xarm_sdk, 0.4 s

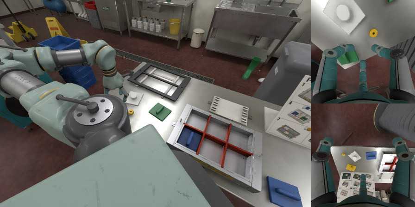R 350 -333 338, 0 0 -100, 0 100 0, 142, tips 0 -82 147, 71 41 147, -71 41 147. L 139 543 115, 3 -4 -100, 46 -88 5, 48, tips 0 32 146, 28 -16 146, -28 -16 147. Base. Head 58 50. Camera 61 71 591, 34 54 -77, 85 -53 0
right.set_servo_cartesian([350.5, -332.9, 337.5, -179.8, -0.1, -180.0])
right.set_gripper_position(850)
right.move_thumb(0.0, -81.8, 146.7)
right.move_index(70.7, 40.8, 146.7)
right.move_middle(-70.7, 40.8, 146.7)
left.set_servo_cartesian([139.2, 543.5, 114.8, 177.1, -0.4, 27.7])
left.set_gripper_position(289)
left.move_thumb(0.0, 31.7, 146.4)
left.move_index(28.2, -16.3, 146.5)
left.move_middle(-27.7, -16.5, 147.1)
base.move(0.0, 0.0, 0.0)
head.move(57.8, 49.7)

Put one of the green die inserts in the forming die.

right.set_servo_cartesian([350.6, -335.1, 336.9, -179.9, -0.1, -180.0])
left.set_servo_cartesian([139.4, 541.8, 115.8, 177.2, -0.4, 27.7])
left.set_gripper_position(288)
left.move_thumb(0.0, 32.3, 146.5)
left.move_index(27.8, -16.3, 146.4)
left.move_middle(-28.2, -16.9, 147.0)
base.move(-29.7, 52.5, -0.1)
head.move(57.8, 49.8)
